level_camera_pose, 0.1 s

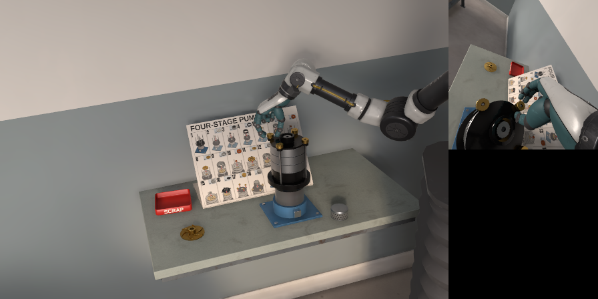R 94 599 1369, 0 100 0, -98 0 21, 27, tips 15 25 124, 23 68 125, 6 68 125, -10 40 64, -22 39 58. Base. Camera 880, -4 43 90, 100 9 0
R524650592500600500402500521027t500500500i500500500m500500500r500500500l500500500 B500500500

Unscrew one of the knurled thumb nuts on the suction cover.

R524650592500600500424500565028t499500500i501500500r500500502l501500502
